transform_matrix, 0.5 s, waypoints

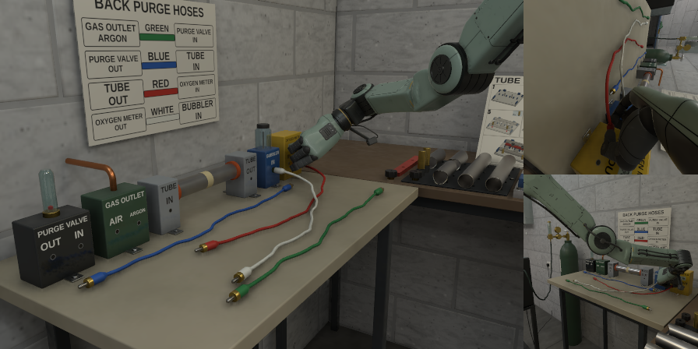R 776 -160 904, 79 3 -61, -17 97 -18, 2, tips 23 41 128, 25 71 130, 8 54 76, -13 52 67. Base. Camera -20 832 1207, 66 -71 -25, -73 -68 -1
matrix: -0.589 -0.173 0.789 0.776 -0.244 0.969 0.030 -0.160 -0.770 -0.175 -0.613 0.904; gripper: 0.002; thumb: 0.023 0.041 0.128; index: 0.025 0.071 0.130; middle: 0.008 0.054 0.076; ring: -0.013 0.052 0.067
base: 0.000 0.000 0.000

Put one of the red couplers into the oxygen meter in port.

matrix: -0.589 -0.174 0.789 0.783 -0.245 0.969 0.030 -0.159 -0.770 -0.176 -0.614 0.904; gripper: 0.000; thumb: 0.023 0.053 0.122; index: 0.027 0.059 0.124; middle: 0.008 0.053 0.076; ring: -0.013 0.051 0.067
